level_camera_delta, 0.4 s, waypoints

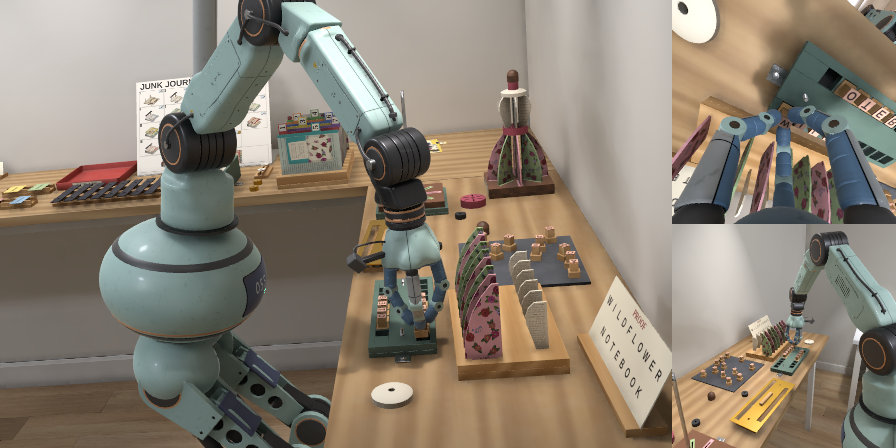R 65 548 1170, 5 100 -1, 9 1 100, 11, tips 0 -12 147, 13 6 147, -12 6 146. Base. Camera 604, -4 31 95, 99 11 0

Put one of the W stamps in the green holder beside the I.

R502510501499500501489t500502499i490498496m510498495 B500500500
